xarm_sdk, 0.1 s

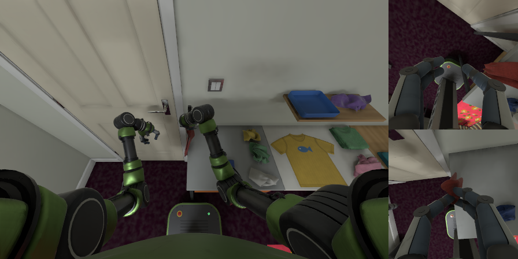R 561 34 1043, 35 0 -94, -2 -100 -1, 0, tips 0 -5 145, 12 7 146, -12 7 146. L 526 272 955, 0 0 -100, 42 -91 0, 34, tips 0 26 145, 12 -25 146, -12 -25 147. Base. Head 0 55. Camera 106 1 1668, 57 0 -82, 0 -100 0
right.set_servo_cartesian([561.3, 33.6, 1042.7, -179.3, -20.7, -1.6])
right.set_gripper_position(0)
right.move_thumb(0.0, -5.5, 144.8)
right.move_index(11.5, 7.0, 146.1)
right.move_middle(-11.5, 7.0, 146.4)
left.set_servo_cartesian([526.1, 272.0, 955.3, -179.9, -0.2, 24.6])
left.set_gripper_position(229)
left.move_thumb(0.0, 26.1, 145.5)
left.move_index(11.5, -25.0, 146.5)
left.move_middle(-11.5, -24.9, 146.8)
base.move(0.0, 0.0, 0.0)
head.move(-0.1, 55.0)

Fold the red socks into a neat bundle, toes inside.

right.set_servo_cartesian([560.6, -5.1, 1033.0, -179.4, -19.7, -1.6])
right.move_thumb(0.0, 24.0, 124.4)
right.move_index(11.5, -16.7, 133.0)
right.move_middle(-11.5, -17.7, 132.2)
left.set_servo_cartesian([524.0, 249.6, 951.5, -179.9, -0.1, 25.5])
left.set_gripper_position(228)
left.move_thumb(0.0, 25.7, 145.4)
left.move_index(11.5, -24.6, 146.4)
left.move_middle(-11.5, -24.6, 146.8)
base.move(-0.1, 0.2, 0.0)
